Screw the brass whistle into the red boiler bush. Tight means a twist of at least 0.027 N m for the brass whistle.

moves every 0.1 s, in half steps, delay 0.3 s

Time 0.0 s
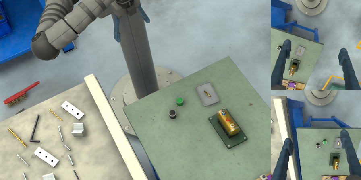C558 R448813507500600500582500557124e380771464 L502803544500600500582500558124e571770578

hold
L502506488
L505516471
L511534445498500499500
L517550419497500497500
L521566397495500496500
L524580381491500495500
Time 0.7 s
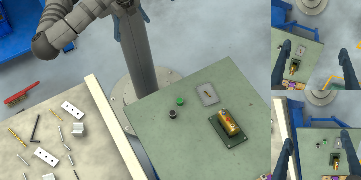C558 R448813507500600500582500557124e380771464 L503805540500600500582500558124e571771577

L526592375488500493500e489548456
L527602373485500490487e489556453
L527608378485498490500
L524614381483498489467
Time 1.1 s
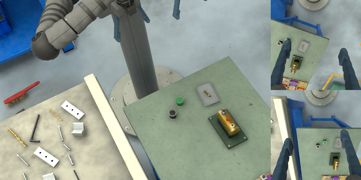C558 R448813507500600500582500557124e380771464 L506817522502600497582500558124e569776571

L523620388483500489500
L521626394483500489460
L521632401483500489468e484582469
L519638410483500492478
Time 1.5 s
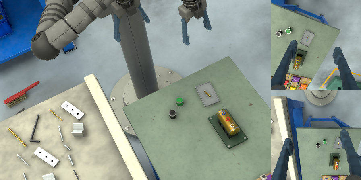C558 R448813507500600500582500557124e380771464 L511836502508599490581499558078e567786563

L516644423483500492500
L514650434486500492500
L510644449489500494500
L507634462e483564492
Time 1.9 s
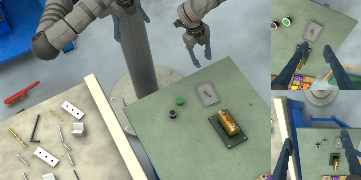C558 R448813507500600500582500557124e380771464 L514858486513598482581499559040e564799557

L503612477
L503592487
L501568493
L500548497
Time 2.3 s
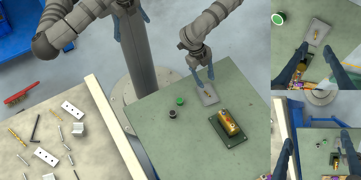C558 R448813507500600500582500557124e380771464 L516881479516596479581499559040e560811555

L500528500
L500514500
hold
hold
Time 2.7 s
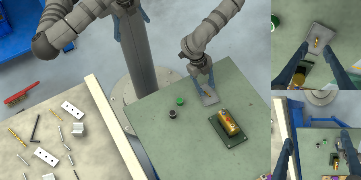C558 R448813507500600500582500557124e380771464 L516891478516596478581500559040e559816555

hold
L500500500498500499472
L500504500
L500508500e500494497
L500510500e498490496
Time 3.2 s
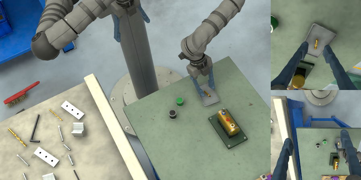C558 R448813507500600500582500557124e380771464 L516891478516596478581500559040e559816555

L500510500e499488494
L499512502
L499512502
L500512500
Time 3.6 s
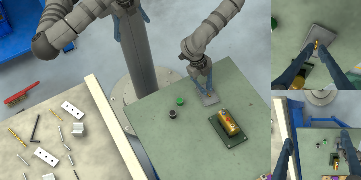C558 R448813507500600500582500557124e380771464 L516893478517596477581500559012e559815555

L500512500
L500512500
L500514500
L500514500
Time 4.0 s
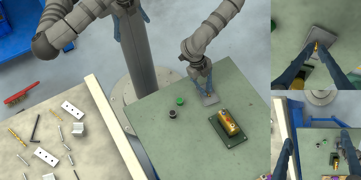C558 R448813507500600500582500557124e380771464 L516895479516596477581500559012e559815555

L500514500
L500512500
L500500500
hold
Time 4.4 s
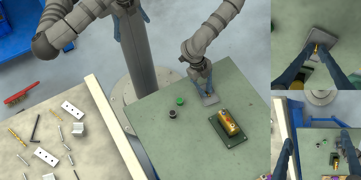C558 R448813507500600500582500557124e380771464 L516897479516596477581500559012e559817555

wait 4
L500504500
L500508500
hold
hold
L500512500
L500516500502500501494
hold
hold
hold
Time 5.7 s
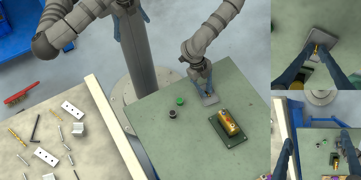C558 R448813507500600500582500557124e380771464 L516897479516596477581500559012e559817555

L500512500
L500502500
L500490500
L500480500
L500472500
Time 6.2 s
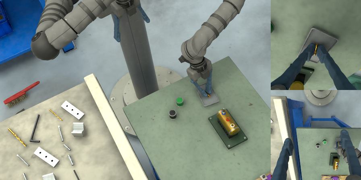C558 R448813507500600500582500557124e380771464 L515897478516596478581500559006e558817555

hold
hold
L500496500
hold
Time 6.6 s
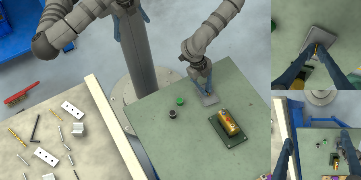C558 R448813507500600500582500557124e380771464 L515894479516596478581500559006e559814555

hold
hold
L501480498
L503460497500498500500
L505434491501494506500
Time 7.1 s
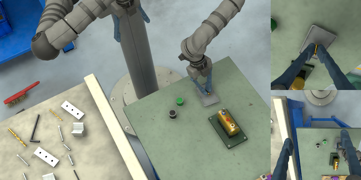C558 R448813507500600500582500557124e380771464 L516893479516596478581500559006e559814554

L507420482501490511500
L510416475502484522500
L511424470503478531500e511486512
L512436469504474537500e510502513
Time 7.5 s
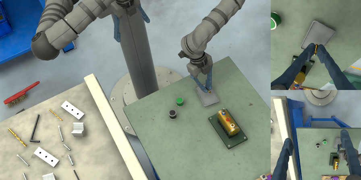C558 R448813507500600500582500557124e380771464 L516884477514597478579502561006e560809554

L512448469503472538500
L511456470503472538500
L511460468503472538500
L511462468503470538500
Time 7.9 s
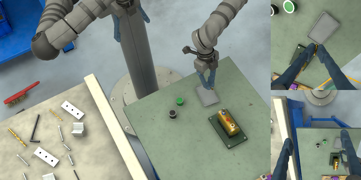C558 R448813507500600500582500557124e380771464 L518873472498598481569515571006e562808556

L512464466503470538500
L512466466503470538500
L513470464503472538500
L512472463504472539500
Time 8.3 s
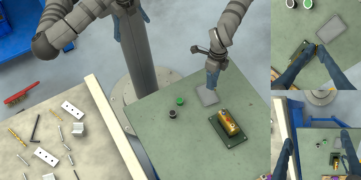C558 R448813507500600500582500557124e380771464 L520866467480596481551527582006e562810557

L512474463503472538500
L513476464503472538500
L515478466503470538500
L516480464503470538500
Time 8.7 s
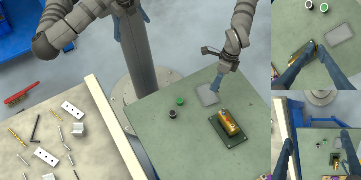C558 R448813507500600500582500557124e380771464 L522861461462590479530534589006e561812556

L513482464503470538500
L513484464503472538500
L513486464503472538500
L515488466503470538500
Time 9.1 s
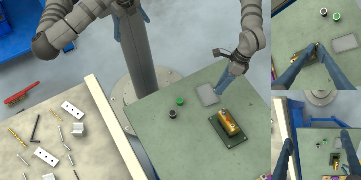C558 R448813507500600500582500557124e380771464 L524858455447581473506536593006e559816556

L512490469503470538500
L512490469503470538500
L511492470503470538500
L511494470503470538500
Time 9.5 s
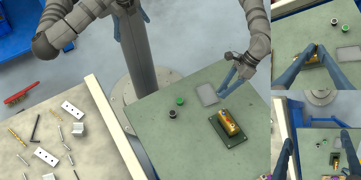C558 R448813507500600500582500557124e380771464 L527855449436568464483533593006e558820555

L513498472503470538500
L511500473503472538500
L510500475503472538500
L509502476503470538500
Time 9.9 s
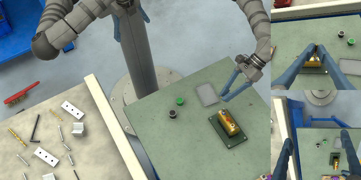C558 R448813507500600500582500557124e380771464 L528854444430554454461525589006e556825555

L512504476503470538500
L513512474503470538500
L514520473503472538500
L513538474501478527500
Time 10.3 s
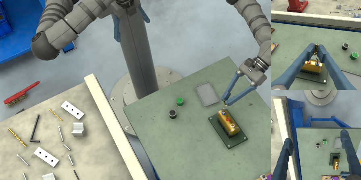C558 R448813507500600500582500557124e380771464 L530855440428539443443512581006e554832557

L510552478500488516500
L505556484499494507500
L503548493
L500534497
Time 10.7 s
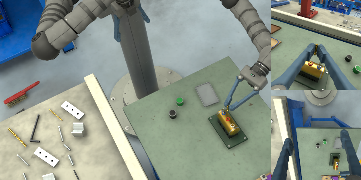C558 R448813507500600500582500557124e380771464 L532860436430528434432500573006e550839557

L501522498
L501512498
L500506500
hold
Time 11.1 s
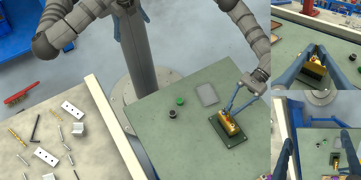C558 R448813507500600500582500557124e380771464 L533867435430527434431499572006e547840555

hold
L502504501
L503506503
L503508503
L503508503
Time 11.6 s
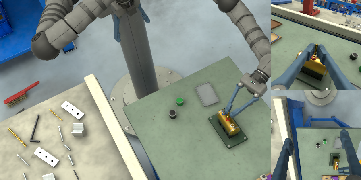C558 R448813507500600500582500557124e380771464 L533867435430527434431500572006e547840555

L500508500
L498506499
L497506497
L495506496
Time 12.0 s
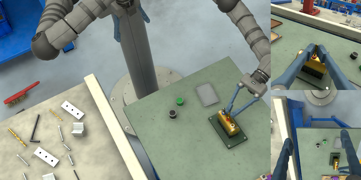C558 R448813507500600500582500557124e380771464 L533869435430527433431500572006e547840555

hold
L497504497
L498504499
hold
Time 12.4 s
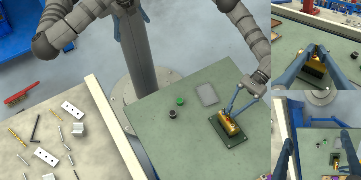C558 R448813507500600500582500557124e380771464 L533870435430527434431499572006e546840554

hold
L497502497
L497504497
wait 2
L500500500
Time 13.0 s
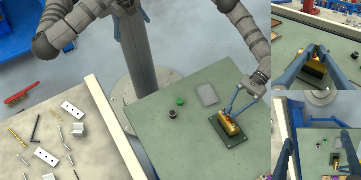C558 R448813507500600500582500557124e380771464 L532870435430527433431500572006e546840554

hold
hold
hold
L498500499500500500507
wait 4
L500494500
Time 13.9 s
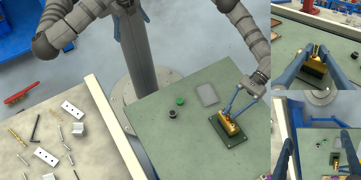C558 R448813507500600500582500557124e380771464 L532870435430527434431500572013e546840554

L498488499501500498500
L500478497505500494500
L500470497513498487500
L500468497536488490500
L500472500562474496500
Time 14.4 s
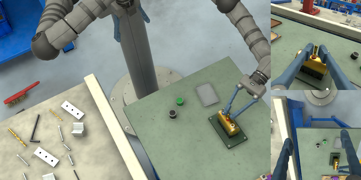C558 R448813507500600500582500557124e380771464 L532869435430528434431499572013e546840555

L500480500583458508500
L502484501594442517500
L502490501599428523500
L502492501598418525500
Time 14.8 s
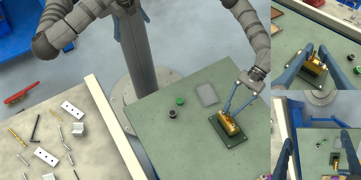C558 R448813507500600500582500557124e380771464 L532864434439549438423482561013e552833556

L502494501592408523500e486432450
L503496500587402519500
L503500500582396512500
L503500500576392507500
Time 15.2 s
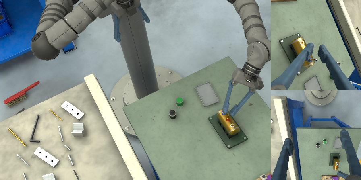C558 R448813507500600500582500557124e380771464 L532862434455574449413450504013e553821550

L502502501568386501500
L503504503562382496500
L502506501553378494500
L502506501545376492500
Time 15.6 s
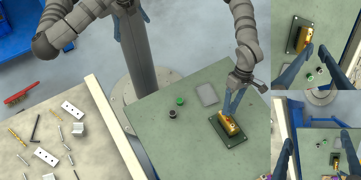C558 R448813507500600500582500557124e380771464 L532863434476591466436459435013e546810540

L500508500533374494500
L499512502522372498500
L499516502514386501500
L499520502506416502500
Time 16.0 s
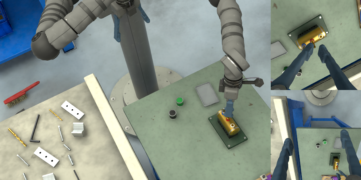C558 R448813507500600500582500557124e380771464 L533864435497599484497484401013e531802529

L500520500503448503500
L500520500
hold
hold
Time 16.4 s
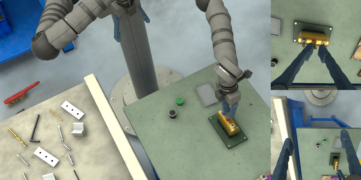C558 R448813507500600500582500557124e380771464 L533867435503599490549490413013e522802524

L500502500
hold
hold
L502500501500500500494
L502502501
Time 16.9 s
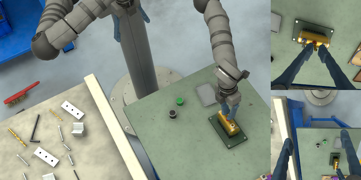C558 R448813507500600500582500557124e380771464 L533868435503599490552490415013e521802524

hold
hold
hold
hold
L500500500500524497500
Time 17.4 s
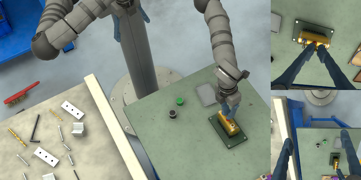C558 R448813507500600500582500557124e380771464 L533868435503599490552490415007e521802524

L500500500501566493500
L500500500502606488500
L498500499503628487500
L498500499504636485500
L500500500504638485500
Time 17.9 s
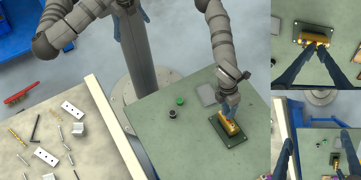C558 R448813507500600500582500557124e380771464 L533868435503599490533489406007e523802525

L500500500504638485500
L500502500504640485500
L500502500504640485500e504502501
L500502500504640485500e506504502
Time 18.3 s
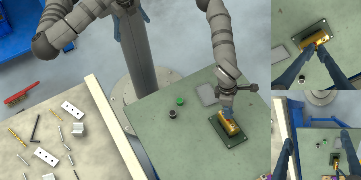C558 R448813507500600500582500557124e380771464 L533868435503599489457492410007e523801525

L500502500504638485500
L500502500504638485500
L500502500504638485500
L500502500504640485500
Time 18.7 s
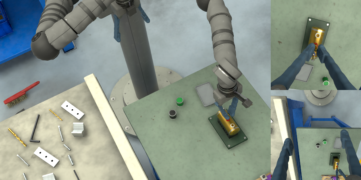C558 R448813507500600500582500557124e380771464 L533868435503599489405499469007e524801525

L502502501504640485500
L502502501504638485500
L502502501504638485500
L502502501503638484500
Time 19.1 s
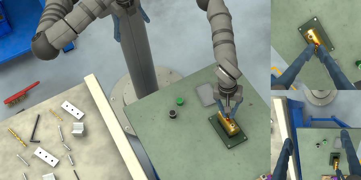C558 R448813507500600500582500557124e380771464 L532868435502599489412507547007e523800525

L502502501503640484500
L502502501504640485500
L502502501504640485500
L500500500504638485500
